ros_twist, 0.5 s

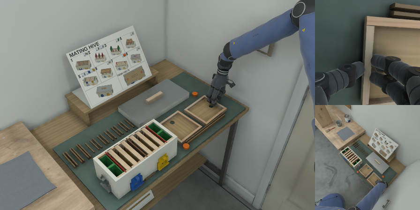R -99 -1017 42, 16 4 -99, 95 25 17, 6, tips 0 -15 176, 15 14 178, -15 14 178. Base. Camera 818 -18 1189, -36 -65 -66, -87 49 -1

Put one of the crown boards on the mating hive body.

twist: {linear: {x: 0.096, y: 0.030, z: 0.117}, angular: {x: 0.00, y: 0.00, z: 0.00}}
gripper: {position: 0.000}
thumb: {thumb_x: 0.000, thumb_y: 0.000, thumb_z: 0.000}
index: {index_x: 0.000, index_y: 0.000, index_z: 0.000}
middle: {middle_x: 0.000, middle_y: 0.000, middle_z: 0.000}
cmd_vel: {linear: {x: 0.000, y: 0.000}, angular: {z: 0.000}}
